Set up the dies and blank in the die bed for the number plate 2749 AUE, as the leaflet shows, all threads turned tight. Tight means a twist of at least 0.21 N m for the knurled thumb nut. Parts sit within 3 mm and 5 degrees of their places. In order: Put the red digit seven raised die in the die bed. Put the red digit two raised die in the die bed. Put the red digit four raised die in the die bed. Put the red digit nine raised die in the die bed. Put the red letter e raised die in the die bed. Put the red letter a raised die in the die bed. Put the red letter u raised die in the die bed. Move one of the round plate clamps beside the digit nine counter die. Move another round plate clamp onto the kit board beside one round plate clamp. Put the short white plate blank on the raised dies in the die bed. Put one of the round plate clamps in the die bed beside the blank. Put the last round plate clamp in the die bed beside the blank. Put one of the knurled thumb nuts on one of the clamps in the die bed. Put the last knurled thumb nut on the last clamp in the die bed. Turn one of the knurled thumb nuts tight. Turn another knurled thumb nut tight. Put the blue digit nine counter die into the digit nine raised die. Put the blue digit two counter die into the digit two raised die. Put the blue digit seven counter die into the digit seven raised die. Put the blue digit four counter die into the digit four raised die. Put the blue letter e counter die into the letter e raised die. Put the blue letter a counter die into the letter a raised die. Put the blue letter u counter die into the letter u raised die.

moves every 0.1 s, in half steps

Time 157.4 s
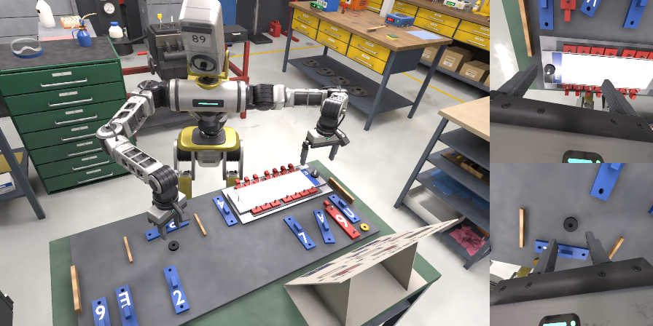C540 R457696389501600500446501416048e406647440 L578674460500600500405500467110e603641523

R502544500
R502550500
R502554500
R502554500
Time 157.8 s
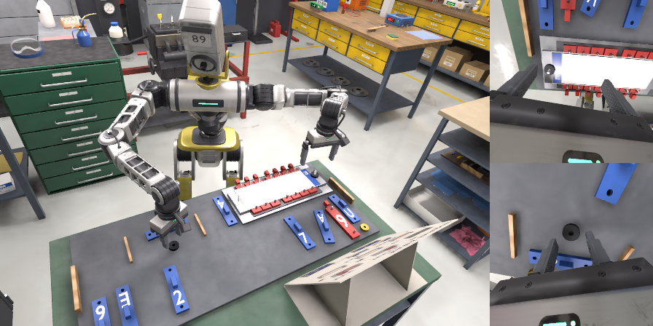C540 R457707389501600500446501416048e406652440 L578674459500600500405500467110e603642523

R502546500
R502538500500498502500
R500520500
hold
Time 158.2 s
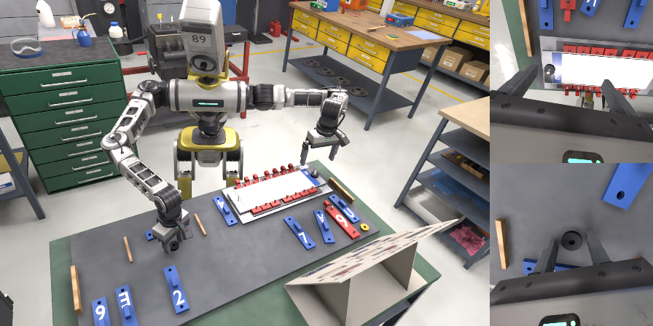C540 R457714389499600500447500416048e407656441 L578674459500600500405500467110e603642523

hold
R500500500500500498460
R500500498500500500460
R500500500500500500460
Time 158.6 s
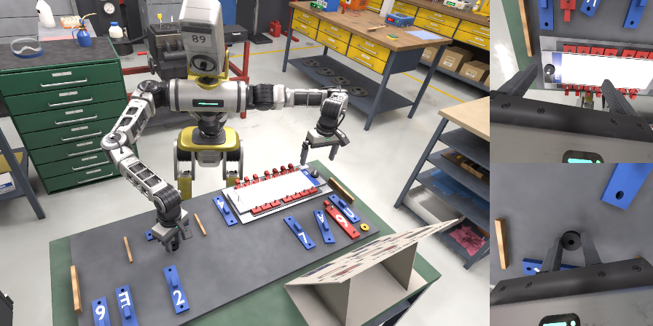C540 R457714389500600500447500416032e407656441 L578674459500600500405500467110e603641523

R500500500500500500490
R500500500500500500490
R500500500500500500490
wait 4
R502476502
R505448505
